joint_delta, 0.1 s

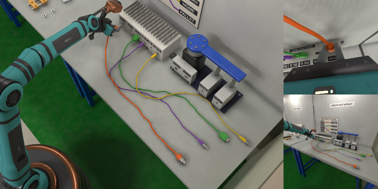R joints -26 19 93 -30 28 42, 904 353 55, 70 8 -71, -11 99 0, 25. Camera 430 -598 1261, 25 39 -89, 80 -59 -3

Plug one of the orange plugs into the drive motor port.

R501505494497500503475
